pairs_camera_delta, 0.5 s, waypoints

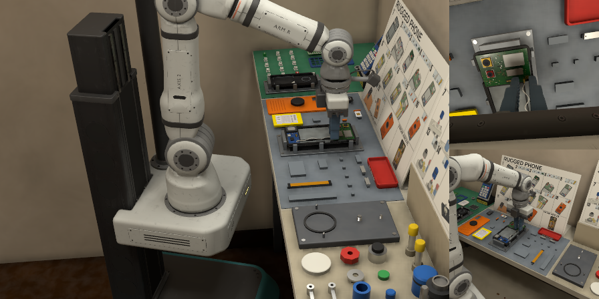R 266 -43 1653, 6 84 54, -2 55 -84, 13. Camera 930, -6 -84 -55

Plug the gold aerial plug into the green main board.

position x=+0 y=+2 z=+1 rotation rx=+0.0 ry=+0.1 rz=+0.0
